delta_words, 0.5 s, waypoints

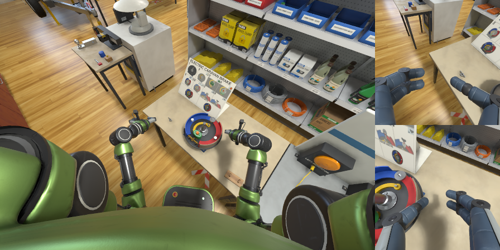R 280 723 371, 20 78 59, 97 -9 -21, 34, tips 0 -26 145, 12 25 147, -12 25 147. L -262 679 434, -18 64 75, 97 0 23, 44, tips 0 31 129, 12 -30 131, -12 -30 131. Base. Camera 1708, 0 87 50, 100 0 0

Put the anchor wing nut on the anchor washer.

R left 4 down 1 away 5 tipaway 0 close 1t500500500i500500500m500500500 L left 5 down 4 away 5 tipaway 0 close 1t500500500i500501500m500501500 B568593500
